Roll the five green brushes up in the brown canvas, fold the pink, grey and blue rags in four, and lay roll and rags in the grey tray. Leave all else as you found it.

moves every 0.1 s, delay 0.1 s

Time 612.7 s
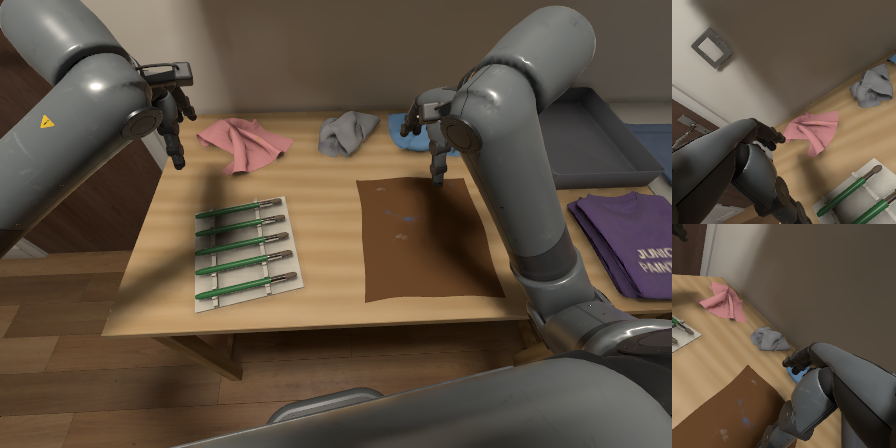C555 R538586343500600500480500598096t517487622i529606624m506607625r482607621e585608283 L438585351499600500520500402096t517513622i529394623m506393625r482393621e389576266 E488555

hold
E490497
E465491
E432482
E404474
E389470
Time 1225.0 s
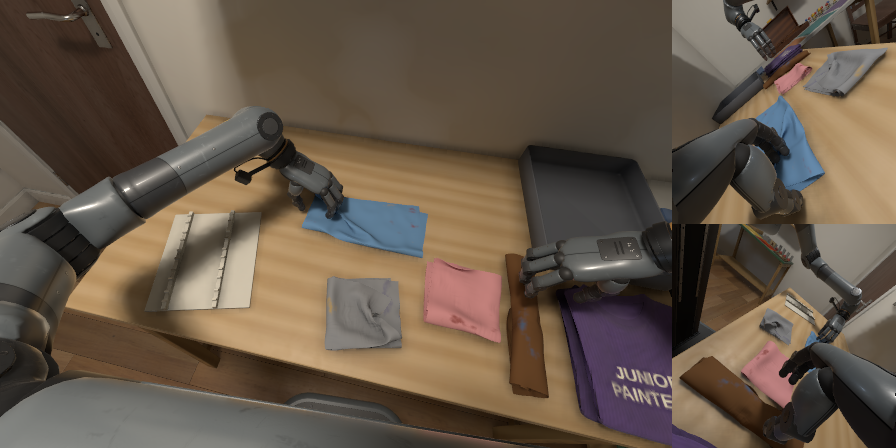C555 R591618298500600500403500523060t517509624i527584625m506585625r484585621e624574208 L490640357504600499403504523050t517486623i527420624m506420624r484420621e410585298 E508555

hold
L500501500
L500502500
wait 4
L500501500
L500502500
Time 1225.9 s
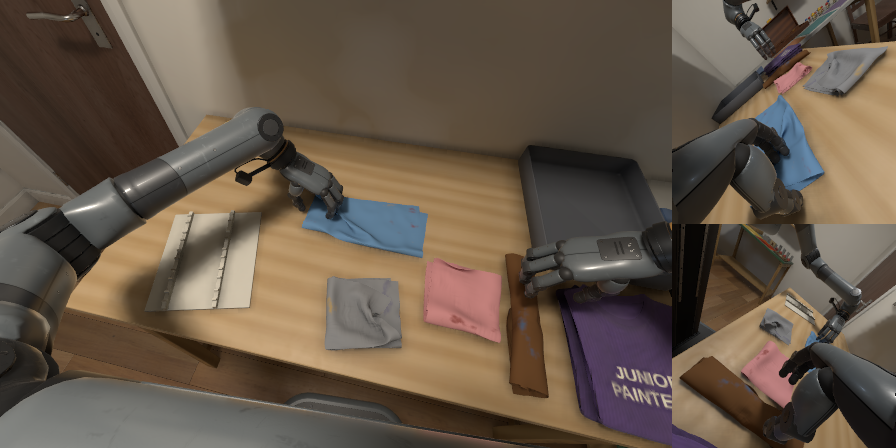C555 R591618298500600500403500523060t517509624i527584625m506585625r484585621e624574208 L490641357504600499403504523050t517486623i527420624m506420624r484420621e411586298 E508555

hold
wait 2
L500501499
L500502500
L500502500
hold
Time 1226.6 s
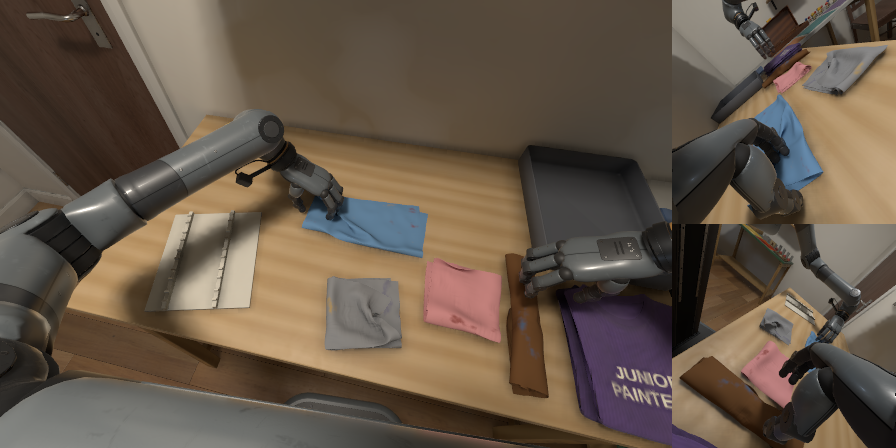C555 R591618298500600500403500523060t517509624i527584625m506585625r484585621e624574208 L490642357504600499403504523050t517486623i527420624m506420624r484420621e411586298 E508555

hold
hold
L500501500
L500502500
hold
hold
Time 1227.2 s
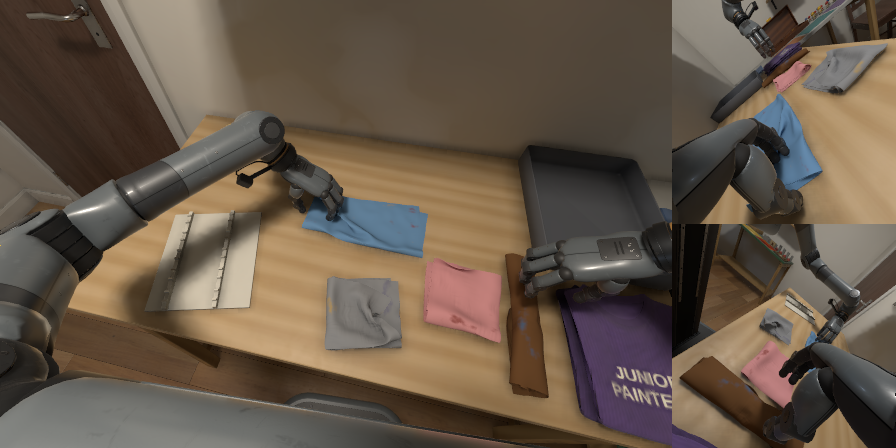C555 R591618298500600500403500523060t517509624i527584625m506585625r484585621e624574208 L490642357504600499403504523050t517486623i527420624m506420624r484420621e411586298 E508555

hold
L500502500
hold
L499502500
hold
hold
L500503500
Lt500501501
Lt499501501
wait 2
L499504500t499498500i500502501m500503500r500503500
Lt500495500i500505501m500505500r500505500
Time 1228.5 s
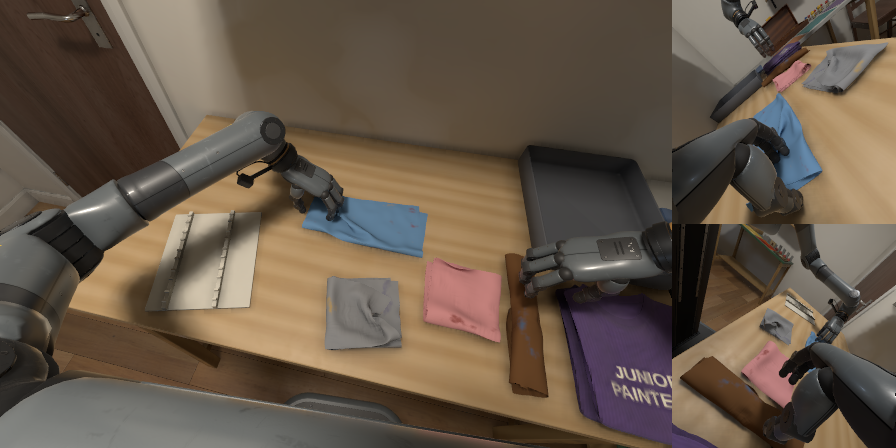C555 R591618298500600500403500523060t517509624i527584625m506585625r484585621e624574208 L490643357504600499403504523049t517486624i527420624m506421624r484420621e411586299 E508555

L500504499m500505500
Li499505500m500505500r500505500
Lt500495499i499506499m500505500r500505500
Li499506499m500505500r500505500
Lt500494500i499505500m500505500r500505500
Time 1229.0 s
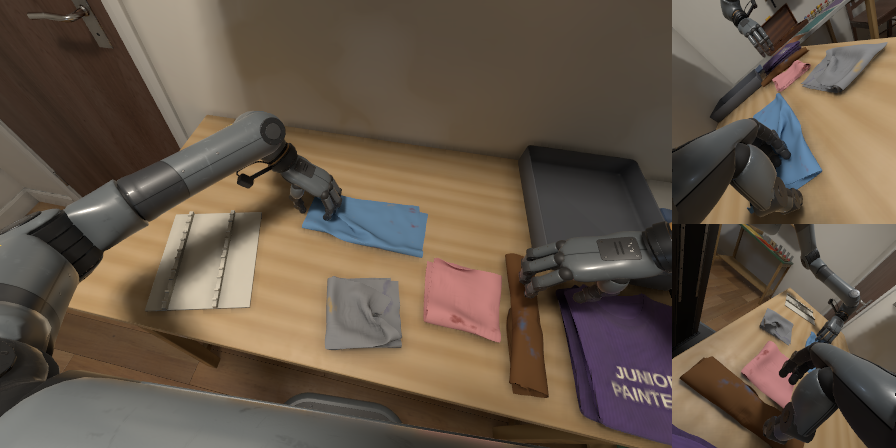C555 R591618298500600500403500523060t517509624i527584625m506585625r484585621e624574208 L490643357503600499403503523039t517485624i526429624m506429624r485428621e411586298 E508555

Li500504500m500505500r500505500
Lt500494500i500504500m500505500r500505500
Lt500493500i500505500m500505500r500505500
Lt500492499m500505500r500505500
Li500504500m500505500r500506500
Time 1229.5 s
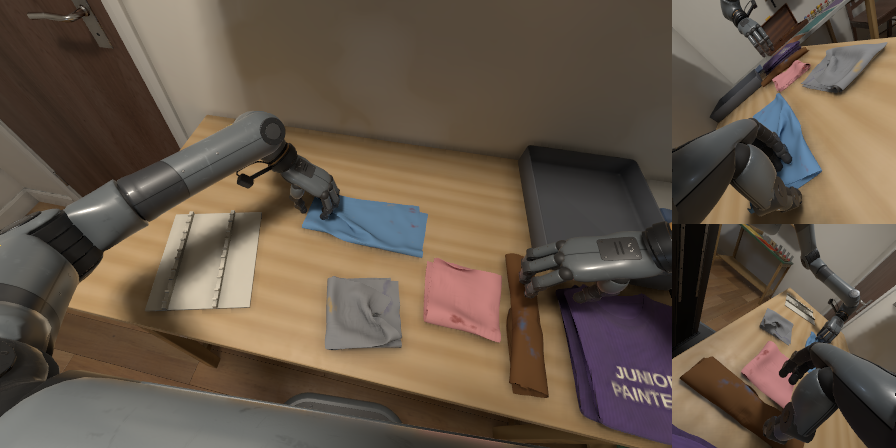C555 R591618298500600500403500523060t517509624i527584625m506585625r484585621e624574208 L490643357503600499403503523030t516482624i525436625m506437625r486436621e411586298 E508555

Lt500492500i500505500m500505500r500506500
Lt501493500i500505500m500505500r501506500
Lt501493500i500505500m500505500r501506500
Lt501491500i500505500m500505500r501506500
Lt501491499i500505500m500505500r501506500
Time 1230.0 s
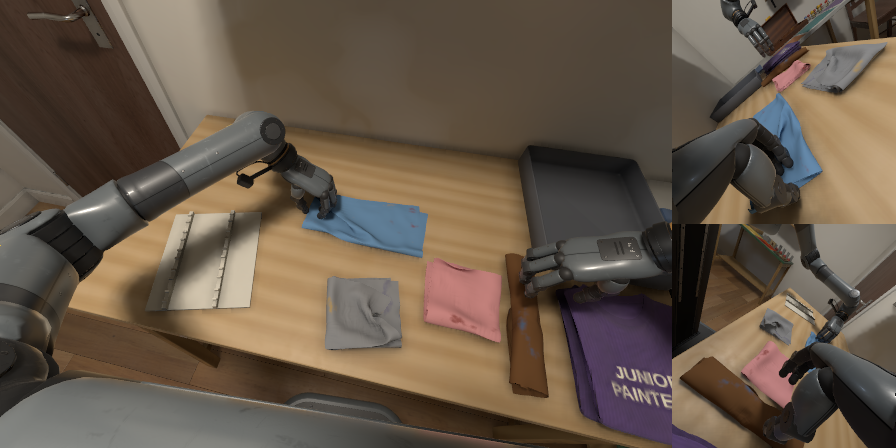C555 R591618298500600500403500523060t517509624i527584625m506585625r484585621e624574208 L490643357503600499403503523018t516478624i524443625m506444625r487445621e411586298 E508555

Lt500490499i500505500m500505500r501506500
Lt500491499i499506500m500505500r501506499
Lt500492500i499506500m500506500
Lt501493500i499506499
Lt501492500
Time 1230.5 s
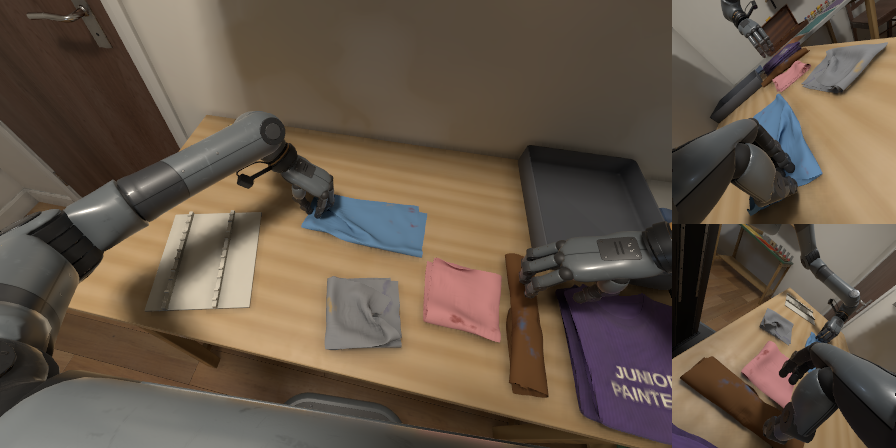C555 R591618298500600500403500523060t517509624i527584625m506585625r484585621e624574208 L490642357504600499403504523003t516470625i524450625m506451625r487452621e411586298 E508555

Lt501490499
L500504500t500489499
hold
Lt501489497i500502499m500503498
Lt502483494i500505498m500505497
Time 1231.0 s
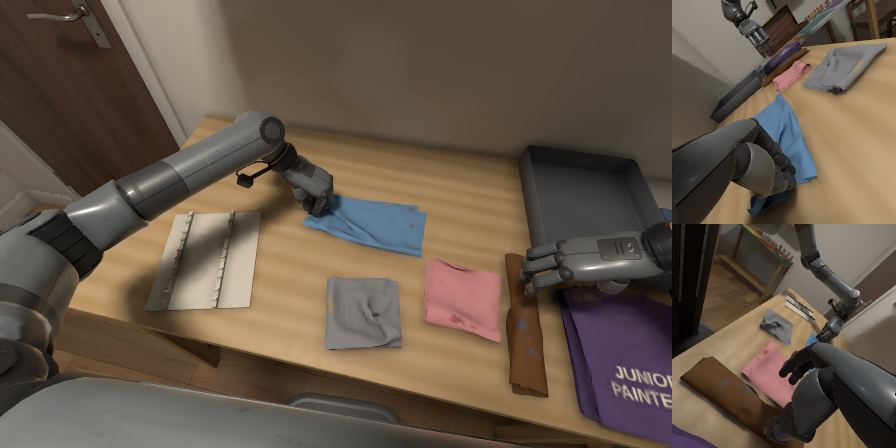C555 R591618298500600500403500523060t517509624i527584625m506585625r484585621e624574208 L490642357504600499403504523000t516465625i523454623m506451626r487453621e411586298 E508555

Lt503478492i499507496m500507496
hold
Li499506497
L501504499t503480493
Lm500507497
L501504499
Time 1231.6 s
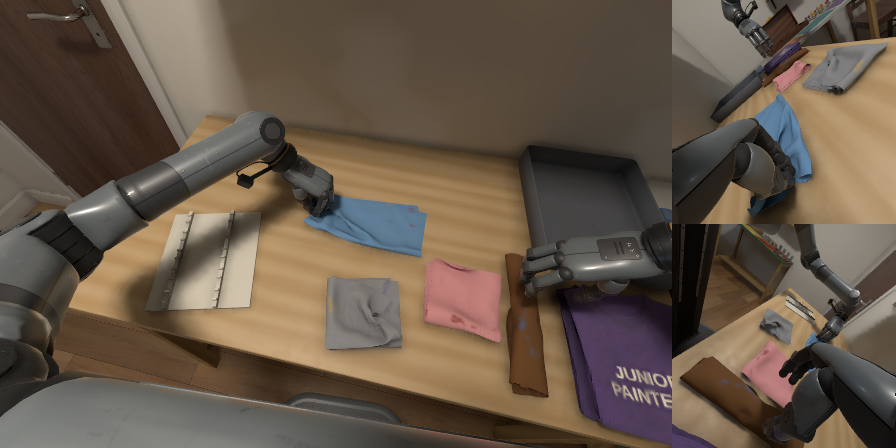C555 R591618298500600500403500523060t517509624i527584625m506585625r484585621e624574208 L491643357504600499403504523000t516464624i523455623m506451625r487453621e411586298 E508555

hold
L501504499
L502504499
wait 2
L501504499
hold
L502504499
hold
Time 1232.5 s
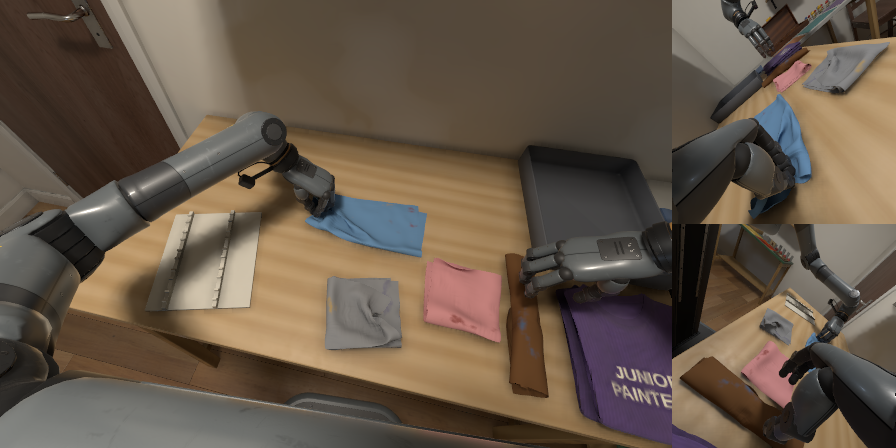C555 R591618298500600500403500523060t517509624i527584625m506585625r484585621e624574208 L491643357504600500403504523000t516464624i523455623m506451625r487453621e412587299 E508555

hold
L501504499
hold
L502504499
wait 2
L501504499
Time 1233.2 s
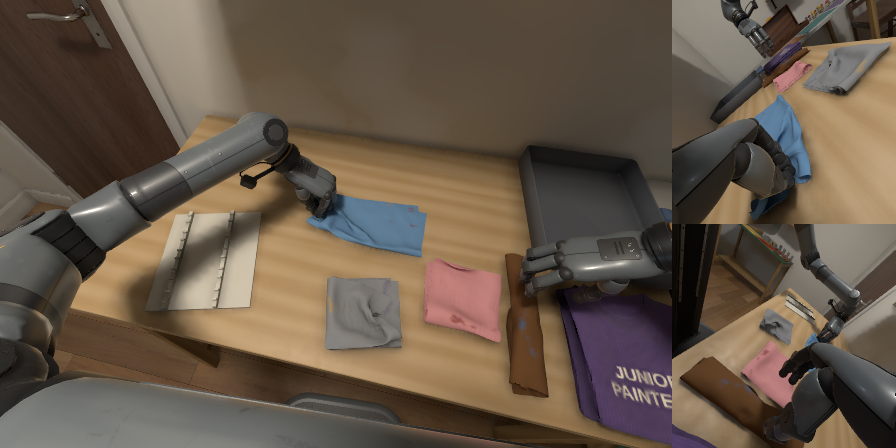C555 R591618298500600500403500523060t517509624i527584625m506585625r484585621e624574208 L492643357504600500403504523000t516464624i523455623m506451625r487453621e412587299 E508555

L502504499
hold
hold
L501503499
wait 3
L500501500
L500498500
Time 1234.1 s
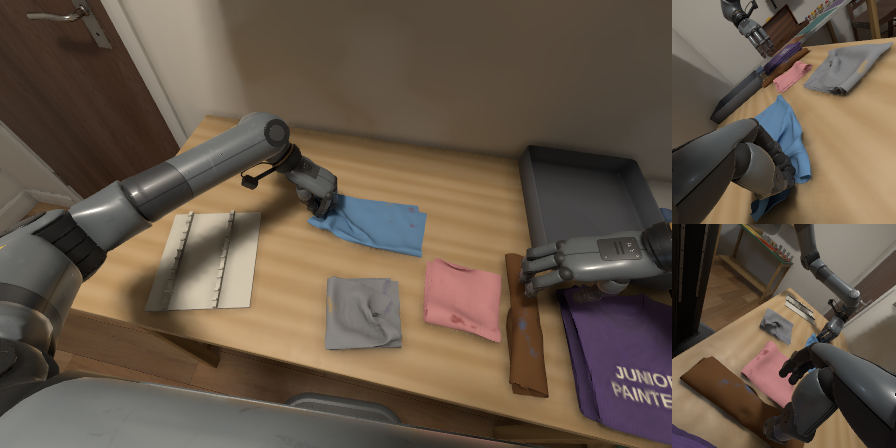C555 R591618298500600500403500523060t517509624i527584625m506585625r484585621e624574208 L493642356504600499403504523000t516463624i523455623m506451625r487453621e412587299 E508555

L500495500
L500493500
L500493500
L500493500
L501492500
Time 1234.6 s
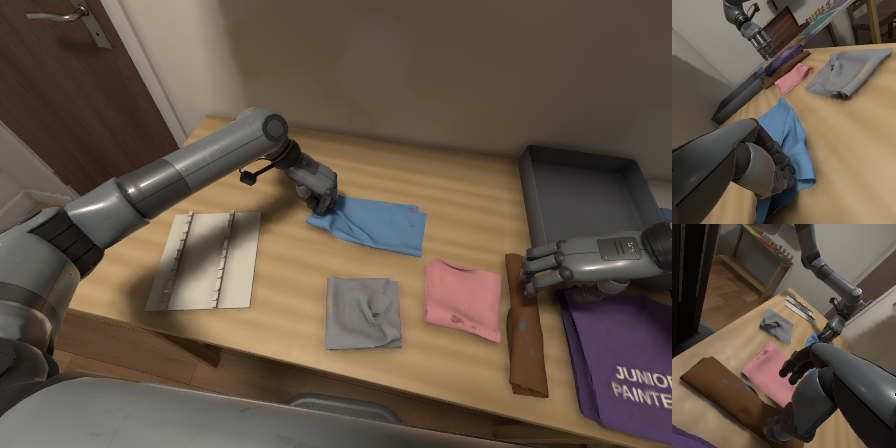C555 R591618298500600500403500523060t517509624i527584625m506585625r484585621e624574208 L493639356504600499403504523000t516463624i523454623m506451626r487453621e411586299 E508555

L501491500e498494503
L501491500
L500492500
L500492499
L501492499
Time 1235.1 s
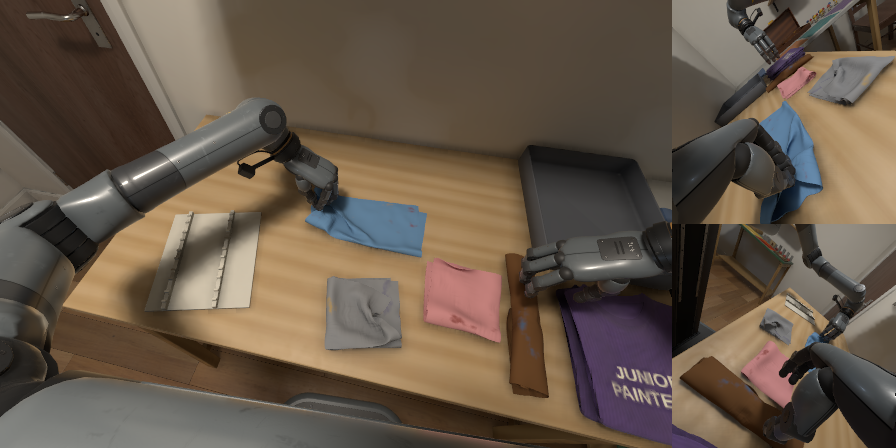C555 R591618298500600500403500523060t517509624i527584625m506585625r484585621e624574208 L493634356504600499403504523000t516463624i523454623m506451626r487453621e410583300 E508555

L501495500
hold
hold
hold
L498500498500500499500
L496499496
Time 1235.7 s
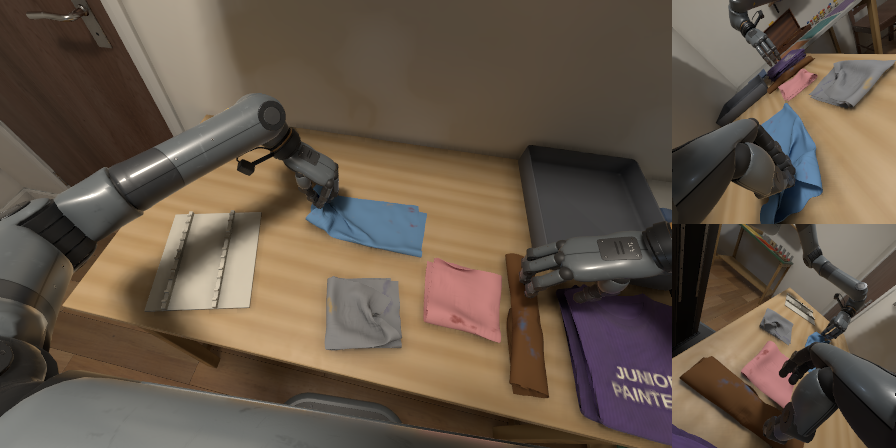C555 R591618298500600500403500523060t517509624i527584625m506585625r484585621e624574208 L493633356505600499403505523000t516463624i523454623m506451626r487453621e410583299 E508555

L495499495499500498500
L495499495499500498500
L496499495499500498500
L496498495499500498500
L496499495500500498500
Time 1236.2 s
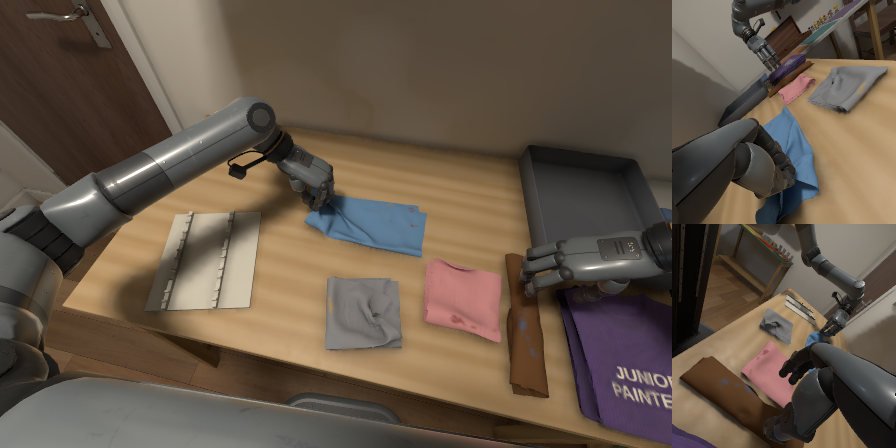C555 R591618298500600500403500523060t517509624i527584625m506585625r484585621e624574208 L491632353508600497403508523000t516463624i523454623m506451626r487453621e407583297 E508555

L496500495500500498500
L496501495499500497500
L496502496499500497500
L497503496499500497500
L497504495499500497500
